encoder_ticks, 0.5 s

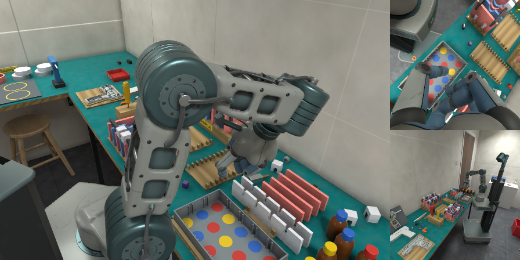R joints 114 -68 8 109 -59 65 39, 287 -224 230, 12 40 -91, 87 -49 -10, 46, tips 0 -32 157, -14 0 131, 0 32 158, 23 0 97. Torso joints 532. Base. Camera -269 -391 699, 76 38 -53, 45 -89 1
3341,1275,2135,3289,1381,2782,2487,46,0,-32,157,-14,0,131,0,32,158,23,0,97,532,0,0,2048

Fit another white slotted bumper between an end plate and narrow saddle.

3310,1302,2217,3184,1470,2795,2310,45,0,-33,157,-17,0,129,0,32,158,23,0,98,531,0,0,2048
